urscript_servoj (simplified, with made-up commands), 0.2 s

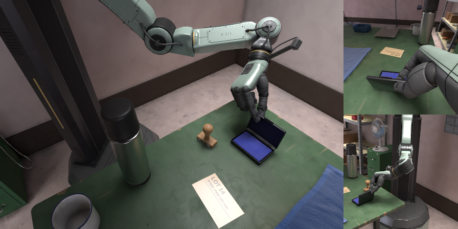R joints -2 36 63 -52 -109 140, 689 -175 83, 34 -46 -82, -77 -64 4, 0, tips 19 46 148, 22 64 150, 8 53 78, -13 50 69. Torso joints 545. Camera 554 -683 550, -19 70 -69, 98 21 -6
servoj([-0.0350, 0.6362, 1.1042, -0.9032, -1.8944, 2.4439])
rq_move(255)
set_thumb([0.019, 0.046, 0.148])
set_index([0.022, 0.064, 0.150])
set_middle([0.008, 0.053, 0.078])
set_ring([-0.013, 0.050, 0.069])
set_torso([0.545])

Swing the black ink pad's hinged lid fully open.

servoj([-0.0685, 0.7086, 0.9122, -0.9639, -1.8877, 2.4980])
set_thumb([0.020, 0.056, 0.145])
set_index([0.023, 0.054, 0.147])
set_middle([0.008, 0.054, 0.077])
